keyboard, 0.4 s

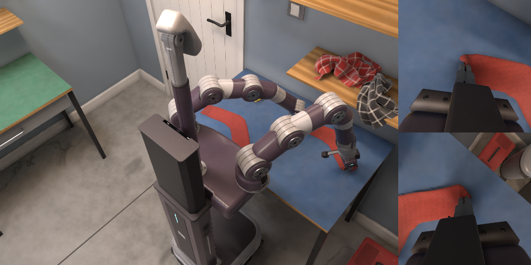R 553 1289 840, 30 95 6, 7 4 -100, 2. L 399 1288 1115, 28 89 35, 84 -5 -55, 3. Base. Camera 2066, -7 76 65, 100 9 0

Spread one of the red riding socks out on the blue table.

R> a3 r3 s2 x2 L> a2 r2 s3 x1
